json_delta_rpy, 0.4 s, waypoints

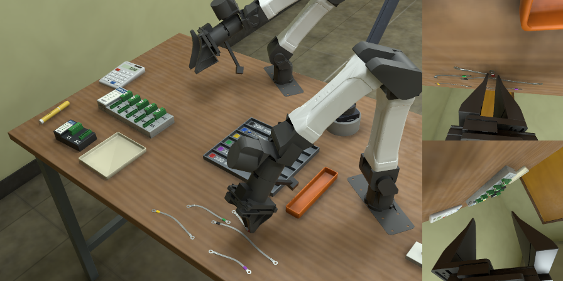R 358 -304 114, 92 14 -37, -2 95 31, 75. L 383 278 14, 52 13 -85, -25 97 0, 18. Camera 610 959 878, -17 -75 -64, -96 28 -8

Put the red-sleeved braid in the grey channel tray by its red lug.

{"right": {"position": {"x": 0.0, "y": 0.1, "z": 0.0}}, "left": {"position": {"x": 0.5, "y": 0.5, "z": 0.1}, "rotation": {"roll": 0.2, "pitch": 0.0, "yaw": 0.0}, "grip": 0.00}}
